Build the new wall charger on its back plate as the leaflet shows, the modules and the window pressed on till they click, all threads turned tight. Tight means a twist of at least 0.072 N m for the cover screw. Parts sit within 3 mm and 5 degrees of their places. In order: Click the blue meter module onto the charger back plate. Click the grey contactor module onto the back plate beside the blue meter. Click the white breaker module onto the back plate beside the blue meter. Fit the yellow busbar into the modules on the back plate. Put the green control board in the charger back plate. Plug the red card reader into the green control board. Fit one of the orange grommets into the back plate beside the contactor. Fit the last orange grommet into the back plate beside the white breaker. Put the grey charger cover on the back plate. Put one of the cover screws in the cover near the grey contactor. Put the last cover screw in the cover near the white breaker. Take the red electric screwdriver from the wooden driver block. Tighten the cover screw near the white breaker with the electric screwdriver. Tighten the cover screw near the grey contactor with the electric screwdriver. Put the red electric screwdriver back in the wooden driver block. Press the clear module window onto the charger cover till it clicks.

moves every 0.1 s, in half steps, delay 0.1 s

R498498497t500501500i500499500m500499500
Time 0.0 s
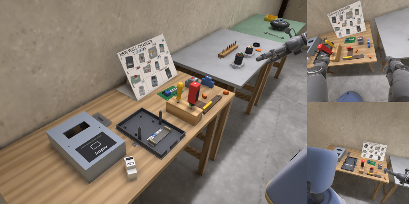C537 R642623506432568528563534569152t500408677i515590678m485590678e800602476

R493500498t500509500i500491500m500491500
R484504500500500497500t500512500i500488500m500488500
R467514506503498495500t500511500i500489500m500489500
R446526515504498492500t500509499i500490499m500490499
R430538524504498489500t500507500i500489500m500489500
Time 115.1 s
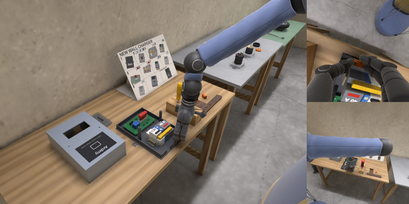C537 R534686432493600496464494407019t500478676i515513675m485527678e627537450

Rt500498500i500502500m500501500
Rt500497500i500503500m500502500
Rt500495500i500505501m500503500
R500500497t500490500i500512501m500506499
Rt500488501i500513502m500506499
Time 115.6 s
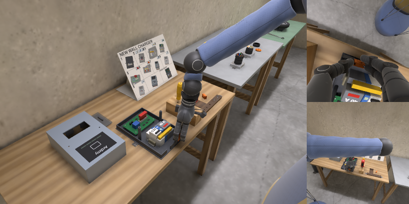C537 R534686432493600496464494407025t500477675i515517675m485531679e627537450

Rt500487501i500512502m500502499
Rt500489502m500498500
Rt500491502i500504501
R502498499t500493502
R502496499t500493502i500502501
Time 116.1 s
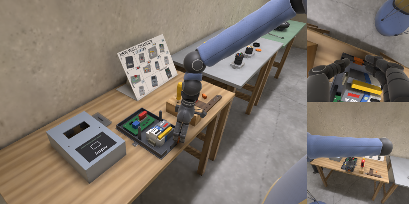C537 R534686432493600496464494407044t500465676i515530677m485532678e627537450

R502488496t500495502m500499500
R502474496
R502460493t500503500
R507448489t500506499
R510444487t500506499
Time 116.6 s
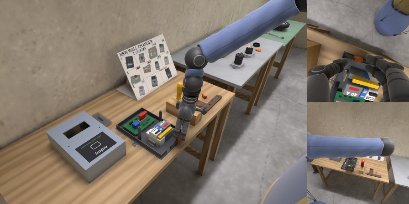C537 R535679431493600496464494407046t500463677i515532678m485532678e631534449

R511440489
R510452490e523480494
R507468492
R501480494
hold
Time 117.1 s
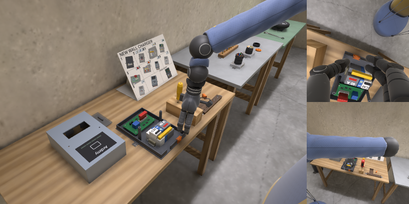C537 R537669429493600496464494407043t500466677i515532678m485532678e636530448

R500496497
hold
hold
R511496501500498500500t500498500i500503500m500503500
R523496507500494500500
R544498517500488500500t500498500
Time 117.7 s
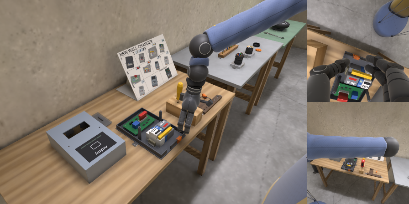C537 R538668430493600496465494407045t500466677i515533678m485533678e639530447

R564498526502484499500
R584498538502478499500
R592496549502474499500
R593496559500470497500
R589496568500468497500
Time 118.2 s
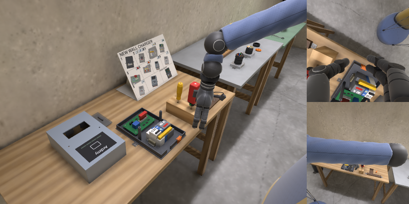C537 R557668440494600495483494402048t500464677i515534678m485534678e659531438

R581498577500468497500
R573498583502468499500
R566496590502466499500
R559496594503464498500
R548496600503464498500
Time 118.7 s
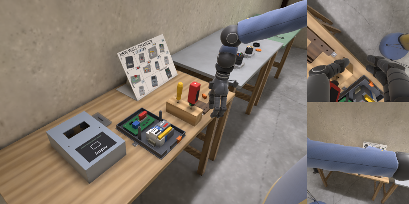C537 R577668462497600494513494401048t500464677i515534678m485535678e669531433

R540496603503464498500
R530496606503464498500
R520496609503464498500
R510496609503466498500
R503498610503468498500e423482541
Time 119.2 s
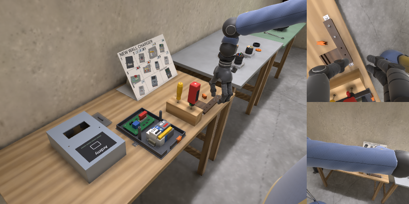C537 R586668491500600494544495411048t500464677i515534678m485535678e661531437

R491502609503468498500
R479506613504468499500
R473520598504472499500
R474532577504480499500
R475532555504486499500
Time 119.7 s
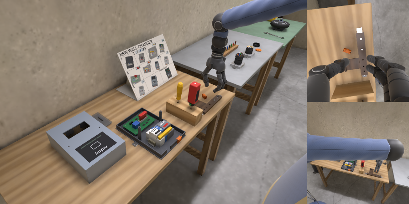C537 R583672518502600495566495425048t500464677i515534678m485535678e637530447

R482530532504490499500e441532516
R490522513e463530508
R498514501
R500504497
hold
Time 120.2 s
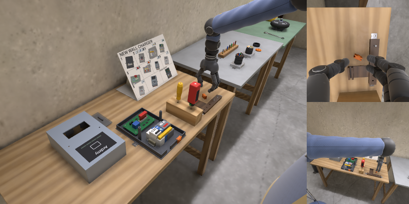C537 R580679525502600497571496429048t500464677i515534678m485535678e631534449

hold
hold
hold
hold
R501494494
hold
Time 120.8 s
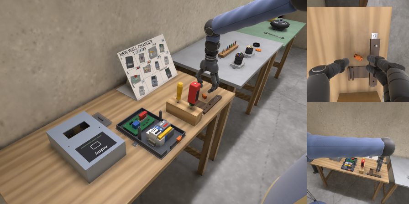C537 R579679525502600497571496429048t500464677i515534678m485535678e631534449

hold
hold
R500502497
R500508497500502500500
R503518498500506500500
R503526498500510500500
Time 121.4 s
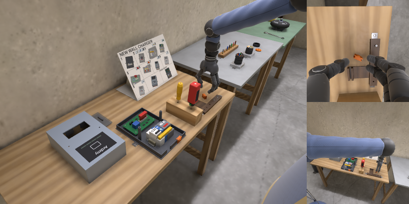C537 R579681525502600497570496428048t500464677i515534678m485535678e630536449

R503530498500510500500
R502530499500508500500
R503526498502506499500
R502520496
R502512496
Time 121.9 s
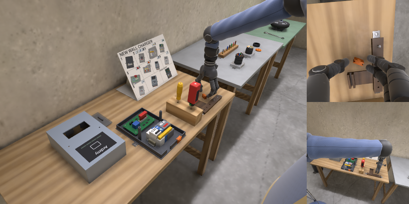C537 R580689525502600496565496424048t500464677i515534678m485535678e627540450

R500504497
hold
hold
hold
Rt500509500i500491500m500492500
Rt500513500i500488500m500488500
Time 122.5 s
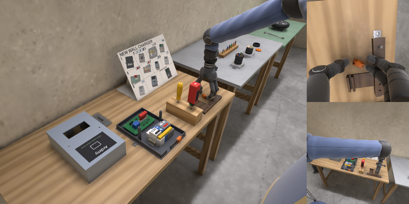C537 R580691525503600497564496424045t500466677i515533678m485533678e626541450

Rt500512500i500488500m500488500
Rt500503499i500498499m500498499
Rt500506497i500496498m500495498
Rt500511496i500494498m500491497
Rt500513496i500491498m500489497
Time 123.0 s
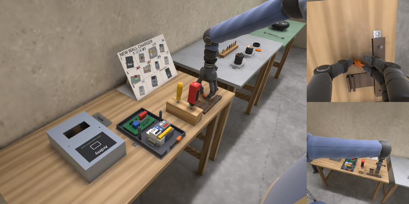C537 R580691525503600497564496424025t500476676i515522677m485526678e626541450

Rt500511496i500493498
Rt500510496i500495498m500486496
R500492497t500510497i500497499m500485496
R500488497
R502480496498502501500
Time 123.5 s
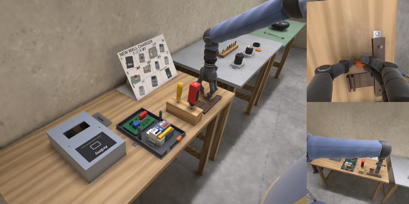C537 R580690525503600497564496424020t500479676i515514675m485527678e626540450

R509468493498504501500
R520452487500506503500i500499500m500483495
R533434477498510504500
R542420469495514504500
R541420455494518505500
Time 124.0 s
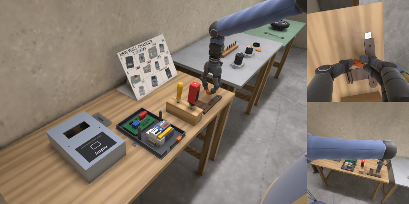C537 R586677522500600495559496419019t500478676i515513675m485527678e640534446

R532432437494520505500
R517452415494522505500
R500472396494522505500
R485488387493522508500
R476494379493524508500
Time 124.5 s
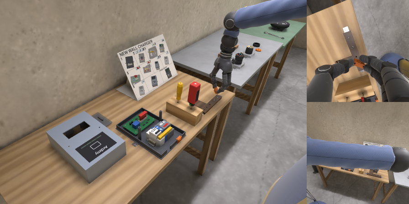C537 R589667500493599492542496409019t500478676i515513675m485527678e663531436

R468498378493524508500
R463500376495524509500
R457500381495524509500
R454500381495524509500
R445500385496524511500
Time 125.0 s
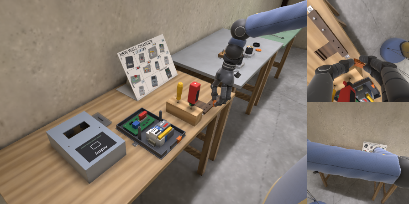C537 R579667469485598491522495403019t500478676i515513675m485527678e675531428

R444500386496524511500
R438500389496524511500
R433500392496522511500
R428500396496522511500
R422500398497524510500
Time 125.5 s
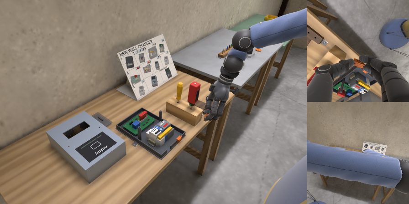C537 R562667441475597493501494400019t500478676i515513675m485527678e677531427

R419500403497524510500
R416500406499522511500
R414502413500522510500e441506539
R411506422500522510500e423502545
R406516432500524510500e407508550
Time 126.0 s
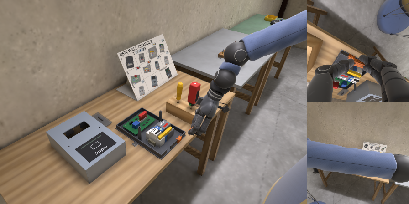C537 R544668422468595498484493402019t500478676i515513675m485527678e668534433

R409532449502522509500
R435546475501516507500
R456550496499512506500
R475542504501508504500
R490530503
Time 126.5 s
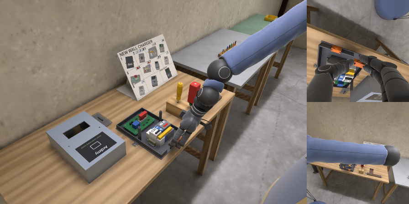C537 R524679414462592504468491406019t500478676i515513675m485527678e644540445

R497514500
R499504498
hold
hold
hold
hold
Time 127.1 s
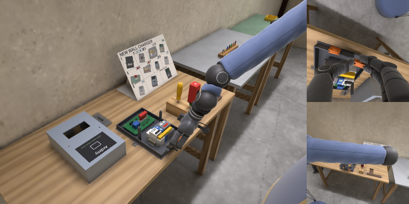C537 R524682415462592505468492406019t500478676i515513675m485527678e643541445

R500500500498496501500
R497504502495494504500
R496508501497494502500
R497512500498496501500
R499510498
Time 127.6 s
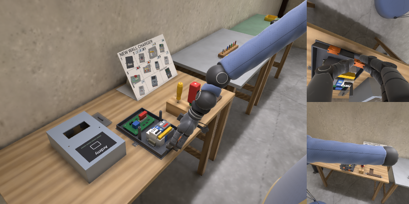C537 R523684415460592501472489405019t500478676i515513675m485527678e643542445

R500508497
R499502498498500497500
R497500500495500494500
R494498502493500491500
R494498502490500487500
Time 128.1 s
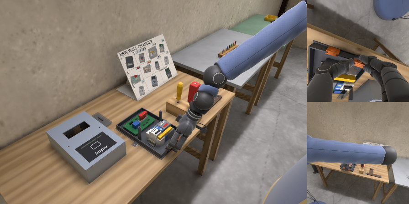C537 R522685416463593498472487405019t500478676i515513675m485527678e639542446

R494496505485500481500e450488517
R494494505483500478500e441486519
R494494505483500475500e436486520
R497496505489500476500t500509497m500482494
R497496502495500478500
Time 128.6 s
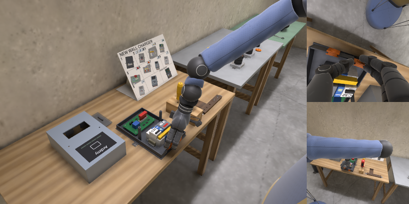C537 R521685417480597485469479407019t500478676i515513675m485527678e625539450

R497496500501502479500
R498498497510502480500
R495500494516500485500
R497504492517500492500
R499508493512500499500
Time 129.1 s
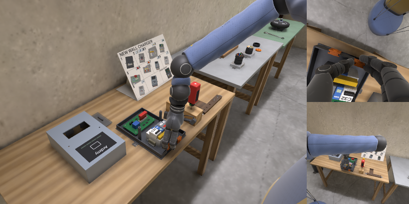C537 R520686417494600493466491406019t500478676i515513675m485527678e611539453

hold
hold
hold
Rt500504499m500491498
Rt500499500m500499500
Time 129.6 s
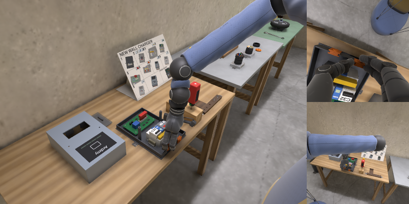C537 R521686417493600495466493406019t500478676i515513675m485527678e610539453

Rt500498500i500502500m500501500
R502502496500500500500t500497500i500503500m500502500
Rt500495500i500505500m500503499
R502500496t500490501i500512501m500506499
Rt500487501i500513502m500506499
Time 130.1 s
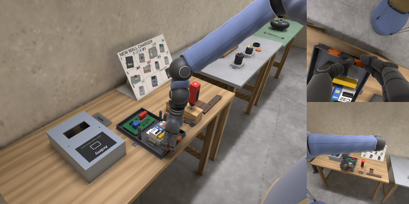C537 R521686417494600495466493406024t500477675i515516675m485531678e610539453

Rt500486502i500512503m500503500
Rt500488502i500508502m500498500
Rt500490502m500496500
R500498497t500492502
R502496499t500493502
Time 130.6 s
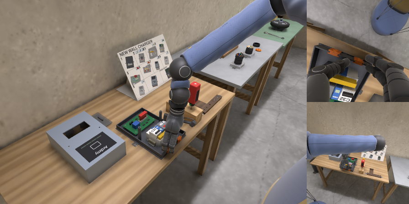C537 R521686416494600495466494406044t500465676i515530677m485532678e610539453

R502488499t500495502
R502474496t500498501
R502458493t500505500i500501501
R505448491t500506499e522478498
R509442488t500506499e524472499
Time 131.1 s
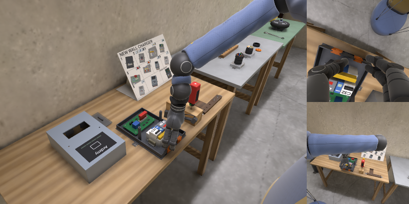C537 R522679416493600495466493406045t500464677i515532678m485532678e614536453

R510442487e524470499
R510452490e520480497
R507468492
R503480495
hold
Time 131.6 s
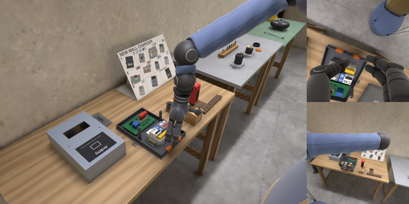C537 R524668414493600495466493406042t500467677i515532678m485532678e618531452

hold
hold
hold
R490490497502506499500t500496500i500504500m500504500
R477482500502512499500t500488500i500512500m500513500
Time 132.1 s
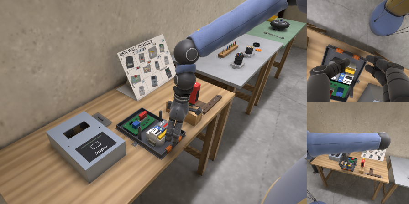C537 R523668414494600495464493407043t500466677i515532678m485532678e617531452

R456468502502520499500t500485500i500515500m500516500
R438456505503530498500t500488500m500512500
R417444507505542496500
R403440510505548496500e405472506
R392444511505552496500e393470503
